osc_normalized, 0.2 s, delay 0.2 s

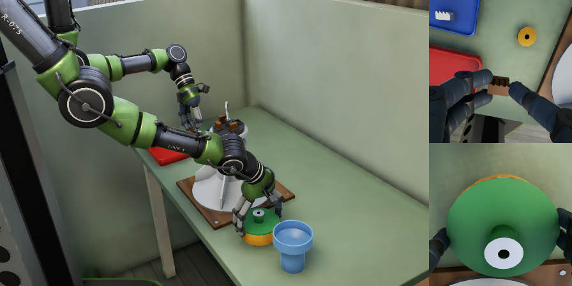R 570 -36 44, 0 0 -100, -85 -53 0, 100, tips 0 -57 145, 12 59 147, -12 59 147. L 354 354 133, 1 -1 -100, 65 -76 1, 15, tips 0 16 145, 12 -16 147, -12 -15 146. Base. Camera 580 -921 759, -11 87 -47, 99 8 -8

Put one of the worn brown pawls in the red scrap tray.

[0.000, 0.000, 0.000, 0.000, 0.000, 0.000, -0.34, 0.000, 0.000, 0.000, 0.000, 0.000, 0.000, 0.000, 0.000, 0.000, -0.147, 0.127, -0.129, -0.001, 0.002, 0.019, 1.00, 0.000, 0.000, 0.000, 0.000, 0.000, 0.000, 0.000, 0.000, 0.000, 0.000, 0.000, 0.000]
